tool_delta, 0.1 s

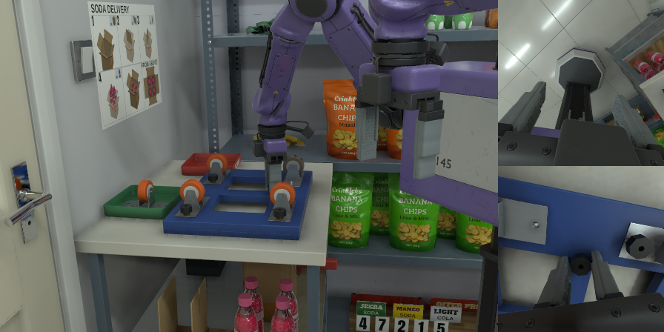R 47 393 1167, 0 100 0, 17 0 -98, 30. L 186 182 634, 0 100 0, -48 0 88, 94. Base. Camera 447, -1 28 96, 100 3 0

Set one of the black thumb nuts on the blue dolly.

R500500500500499500508 L500500500
